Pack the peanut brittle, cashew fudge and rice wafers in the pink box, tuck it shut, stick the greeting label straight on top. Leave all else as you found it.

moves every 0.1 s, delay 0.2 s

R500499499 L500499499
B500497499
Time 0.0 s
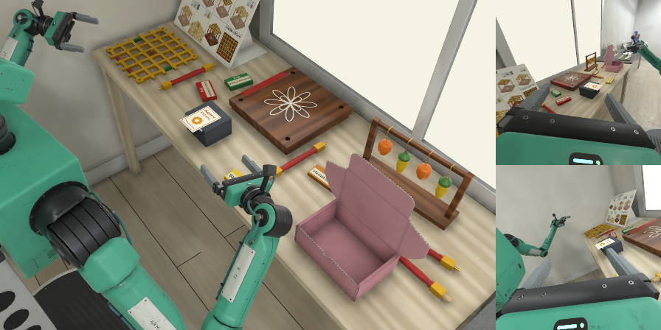C548 R485726450447508585583525549110e471782347 L375721586597506476475528407110e283770533

B502488496
R500500498 B503476492
B505464488
B506454485
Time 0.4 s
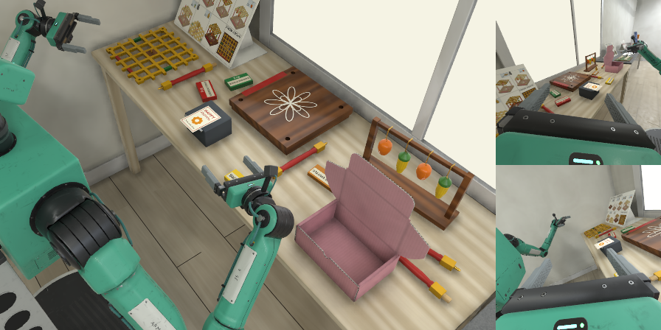C548 R488725446448508585584525548110e474782343 L380721584597506475474527407110e288770531

B507445482
B507439479
B508434477
B508431477
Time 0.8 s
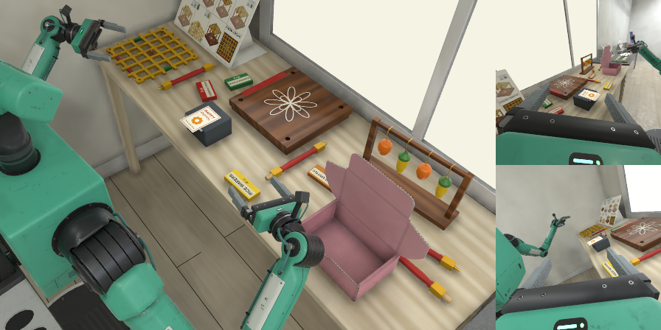C548 R508726426453508588586525544110e488782324 L406721569595506470469527409110e311770522

B508432478
B508436478
B508440479
B507448482
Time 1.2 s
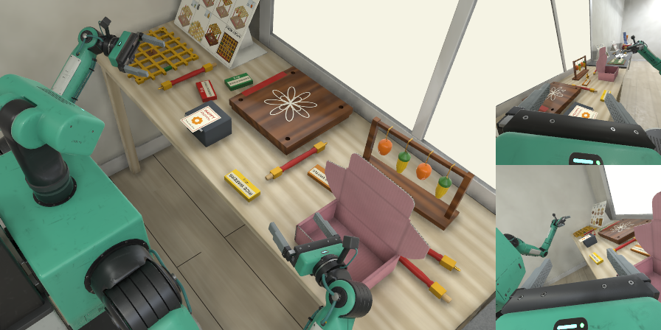C548 R531726399459508591589525538110e504782299 L439721548593506464464528411110e341770508

B505458486
B504468489
B503480493
B501492497
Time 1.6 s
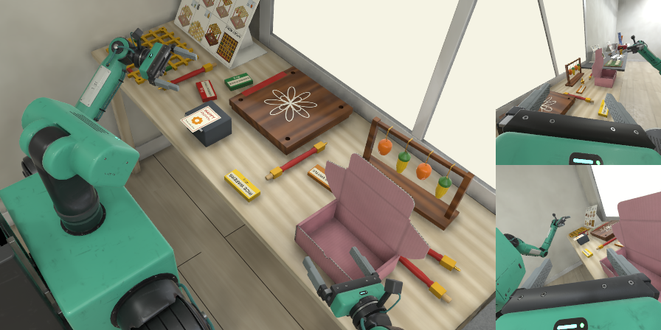C548 R545726380463507592590525535110e514782282 L460721533591507460460528413110e360770497

hold
hold
hold
hold
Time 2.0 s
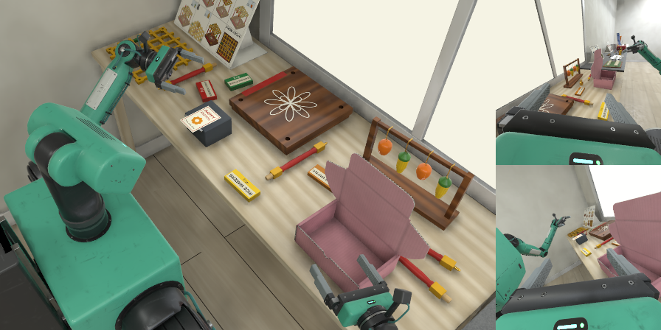C548 R546725379463508593591525534110e515782280 L461721532591506459459527413110e362770496

L500500499
R499505499e501506500 L499505499e500506500
R499514499e501515500 L499513499e500514500
R499521499e500522501 L500520499e501521500
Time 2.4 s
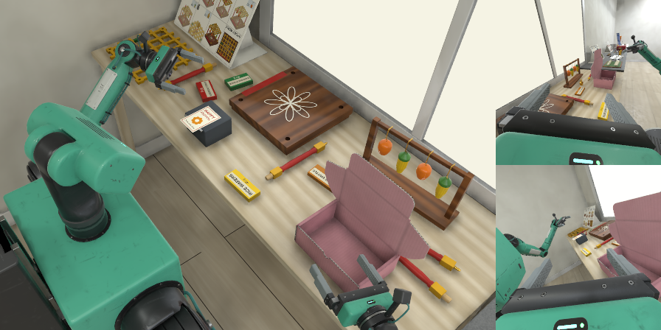C548 R546726379463508593591525534110e515782280 L462722532591506459459528413110e362771496

R500522499e500523501 L500522499e501523500
R499520499e502521500 L499520499e501522501
R499514499e502515500 L499513499e500515501
hold
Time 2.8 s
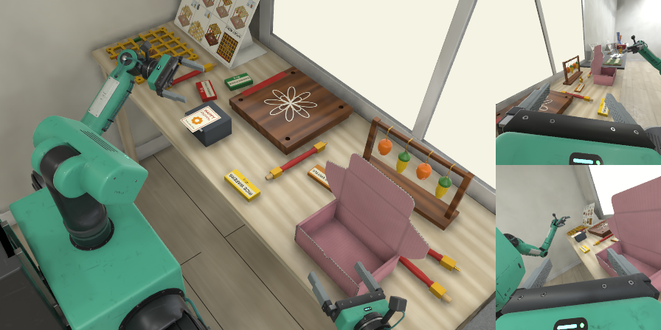C548 R546736379463508593591525534110e515792280 L462731532591506459459527413110e362780496

hold
hold
hold
hold
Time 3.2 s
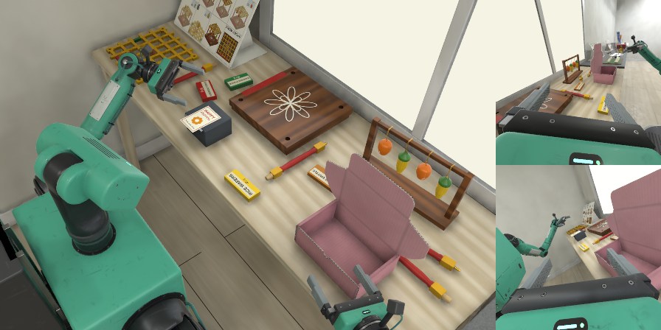C548 R546737379463508593591525534110e515793280 L462732532591506459459528413110e362781496

L502505509499497503471
L505510520498493506500
L507515530497488508500
L509519538496485510500
L509520542495484511500
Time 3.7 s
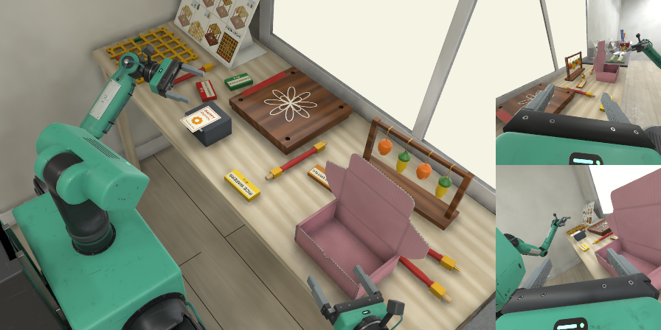C548 R546737379463508593591525534110e515793280 L463735538593511465464524410081e361779498

L509518544495484512500
L508517545496484512500
L506516545496484512500
L506516545495483512500
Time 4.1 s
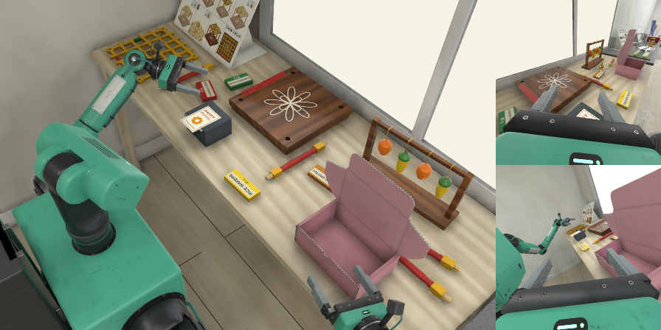C548 R546737379463508593591525534110e515793280 L468743555596524485481513403081e359771503

L506515546495483512500e509479517
L507515545496483512500e514482516
L508516543496483512500e519484516
R500499499 L509516541496484512500
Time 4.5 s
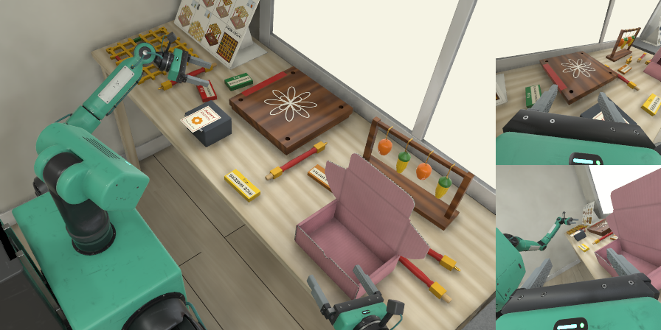C548 R546737379463508593591525534110e515793280 L471751574592540504502504400081e363763510

L511517540495484512500
L513518539495483512500
L514519537496483512500
L515520535496484511500
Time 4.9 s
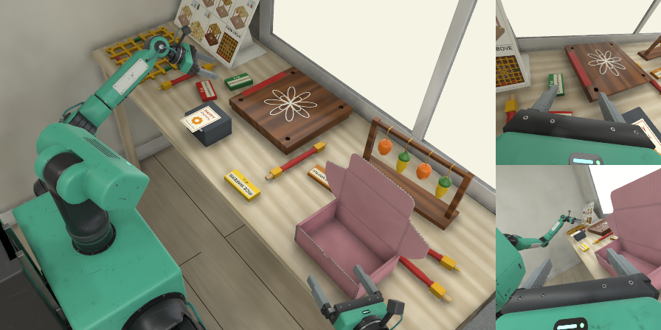C548 R546737379463508593591525534110e515793280 L476758592581555520524500403081e374757516

L515520532496486510500
L514517522498490507500
L511512510499495504500
L506507503
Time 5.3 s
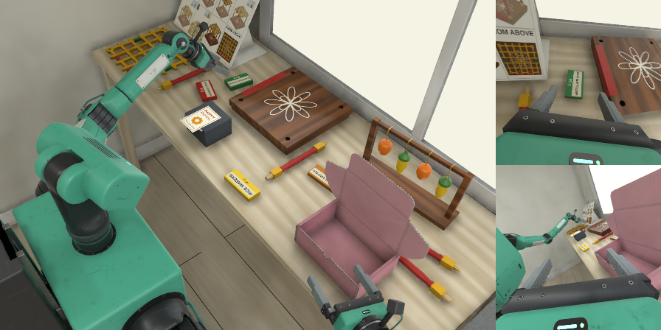C548 R546737379463508593591525534110e515793280 L482767606566568531543499410081e390753520

hold
hold
hold
hold
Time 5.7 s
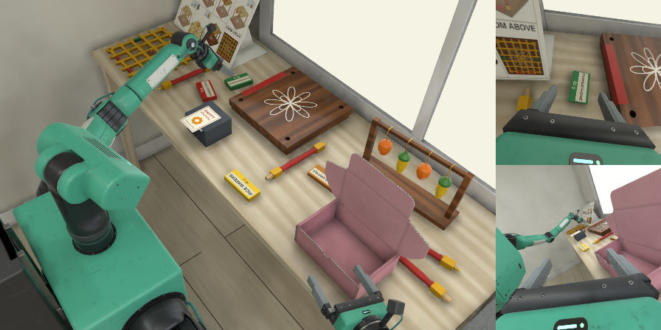C548 R546737379463508593591525534110e515793280 L484770608564569533546500411081e392753520

hold
L500497498
hold
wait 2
L507505502
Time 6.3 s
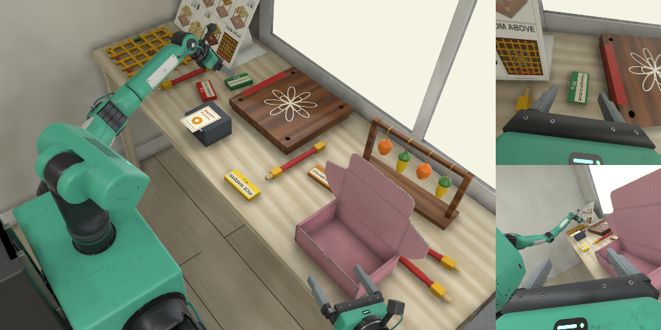C548 R546737379463508593591525534110e515793280 L485769608564569533546500411081e392753520

L515511505
L524519507
L528522509501500501500
L525523508
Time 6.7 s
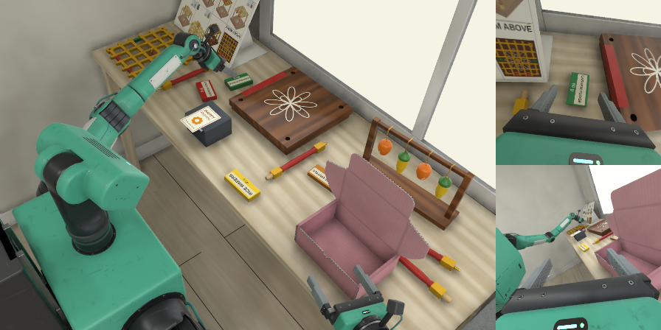C548 R546737379463508593591525534110e515793280 L489773610564569533546499411081e399753520

L519520507
L512519506
L509518504
L507515502
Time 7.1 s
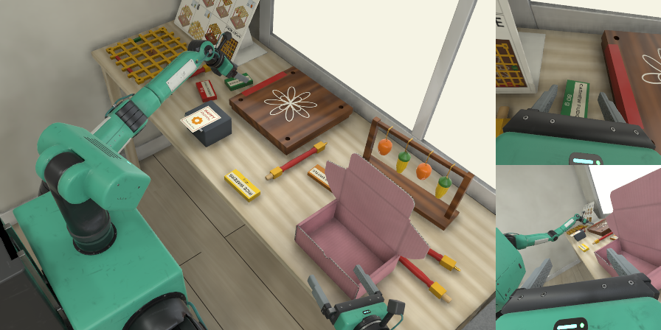C548 R546737379463508593591525534110e515793280 L498782613564570533546500411081e412752519

L505510501
L503504500
hold
hold
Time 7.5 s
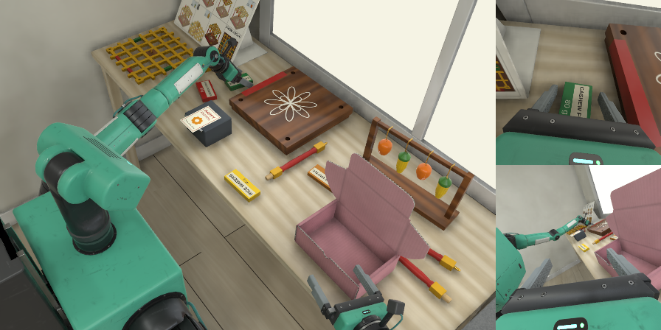C548 R546737379463508593591525534110e515793280 L502789615563570533546500411081e416752518

L499499499500500500467
hold
hold
hold
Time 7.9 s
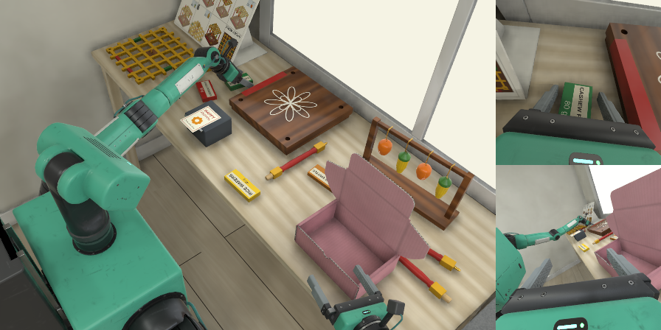C548 R546737379463508593591525534110e515793280 L502789615563570533546501411056e416751518

L499498499
hold
L499498499500500500490
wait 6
L499498499
hold
hold
R494503511499499499464 L499489499
R489508524498498497500 L499478498
R483513537497496495500 L499468491
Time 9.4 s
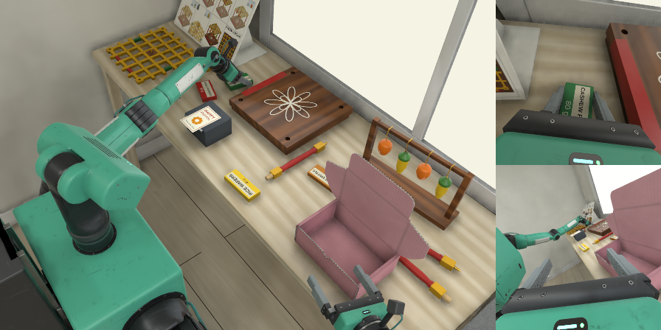C548 R546737379463508593591525534110e515793280 L501788615563570533546500411054e416751518

R479516545496495494500 L500463480500500499500e480507501
R477516549495494493500 L501464467
R476515550495494493500e523500535 L502467459
R475514550494494493500e523500540 L499468455
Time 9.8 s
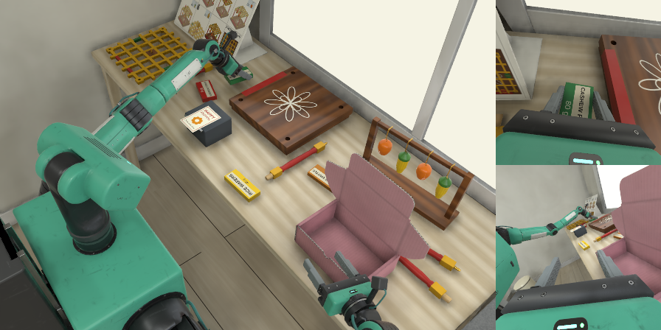C548 R539743396458515590590520539074e522793288 L501776610564569534546500411054e407753519

R474513550494495492500e521499543 L496468456
R473512550494495492500e520497545 L497467456
R472512550494494492500e519497549 L499468457500500500500
R473512549494494491500e517495552 L501474464
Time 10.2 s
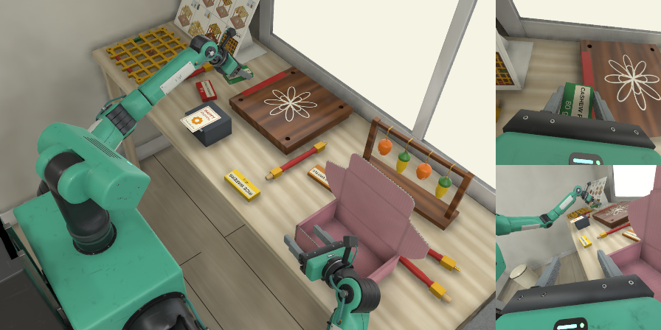C548 R529749417453527584588514545074e531793306 L501763591564569533546500411054e395755519

R474511549494494491500e514493555 L501481473
R474511550493494491500e511491556 L501489484
R475512550493495491500e509489557
R475512551493494490500e507486558
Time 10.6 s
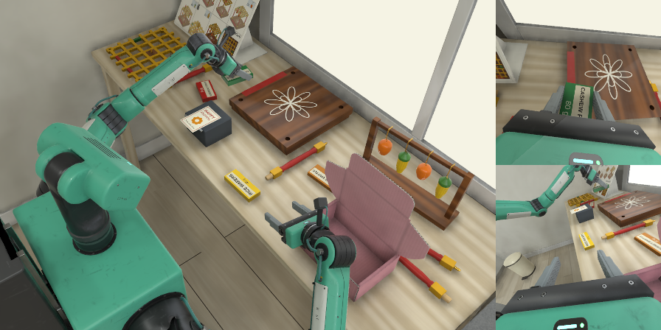C548 R518754438449540577585509552074e537790327 L501754578564569534546501411054e392755519

R477512551492494490500e504484558
R477512550492494491500
R477514549492494491500
R479515545493495491500
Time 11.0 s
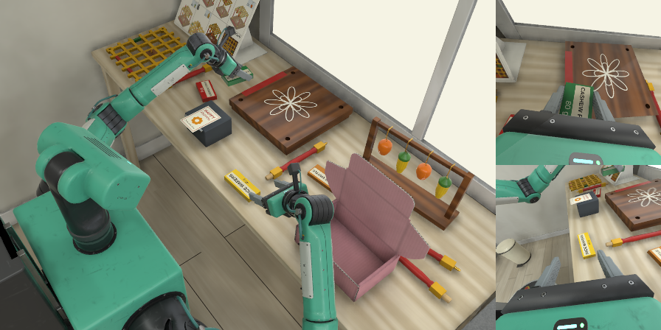C548 R509760459449554567581504559074e540784351 L501754578564569533546500411054e392755519

R481516539495496492500
R485515527497497495500
R490512514
R496506505500500499500
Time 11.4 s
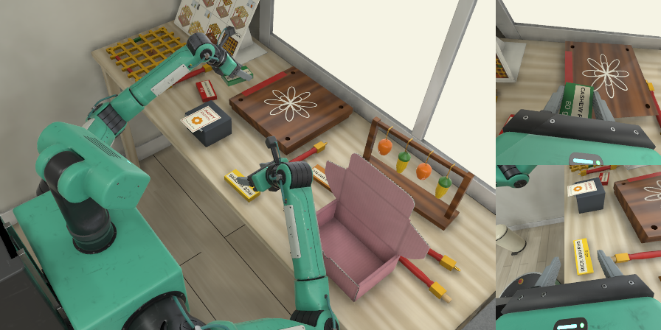C548 R500767478451566557577500564074e537777368 L501754578564569533546500411054e392755519

hold
R500499499
hold
hold
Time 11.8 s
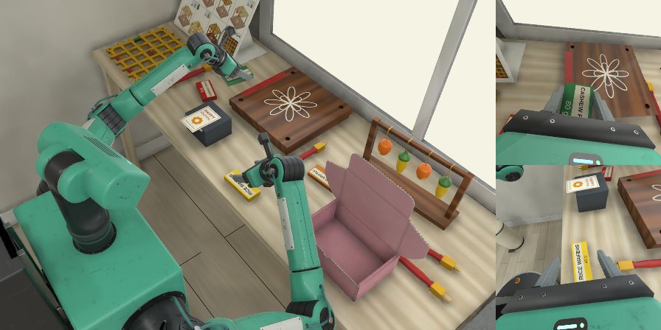C548 R499769480452567557576500565074e537778369 L501754578564569533546500411054e392755519

hold
R500498498 L500498498
L501498498
R500498498
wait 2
R495505504
R490513509e489506508
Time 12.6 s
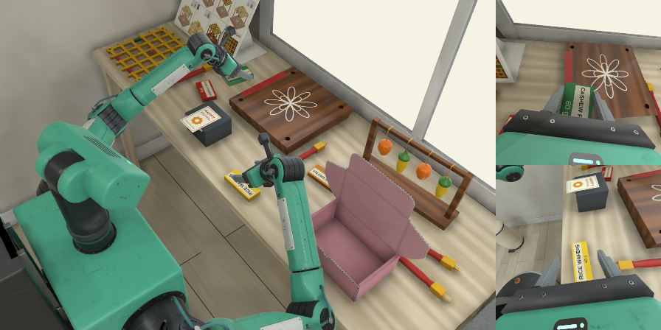C548 R499769480452567557576500565074e537778368 L501754578564569533546500411054e392755519

R486521514e485509510
R484526517e484509511
R485525516e486507509
R488522512e487506507
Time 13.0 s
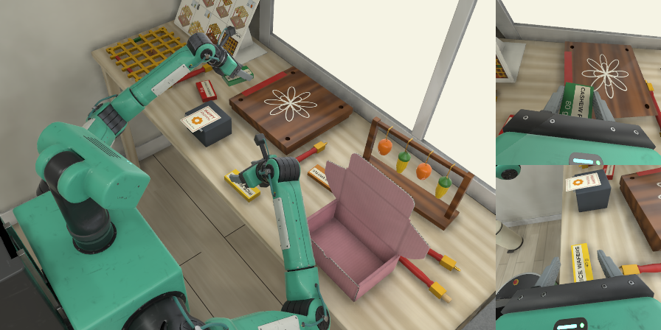C548 R495776484452567557576500565074e532781372 L501754578564569533546500411054e392755519

R491519508500501500500e490506504
R493517506e491506504
R495513505500500500500
R496510503
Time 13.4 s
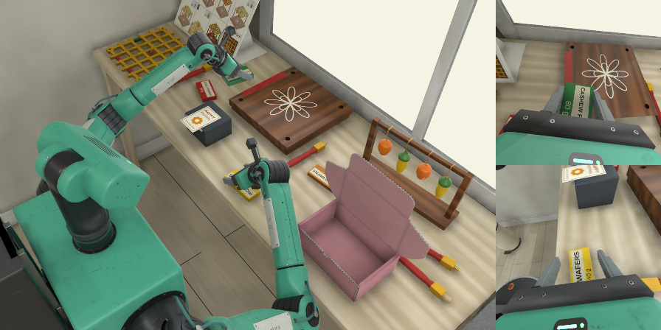C548 R490785490452567557577500564074e527783374 L501754578564569533546500411054e392755519

R498505501
hold
R500499499
R500499499500500500466
